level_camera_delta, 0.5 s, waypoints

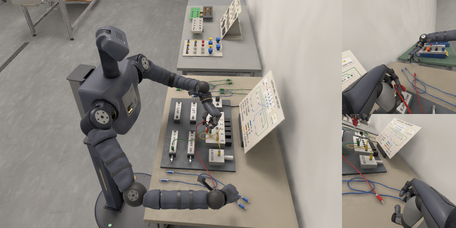R 193 1163 740, -5 97 25, 80 -11 59, 13, tips 17 27 106, 17 66 108, 7 44 74, -10 41 66, -21 39 59. L 148 1047 1066, -20 85 -49, -65 26 71, 0, tips 18 -37 105, 19 -56 107, 6 -45 63, -10 -43 56, -22 -41 51. Base. Camera 1250, -3 66 75, 100 4 0

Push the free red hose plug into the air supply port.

R519555482471477491499t500501500i500500500m500500500r500500500l500500499 L500500500t501495497i501506497m500500500r500500500l501500500 B500500500
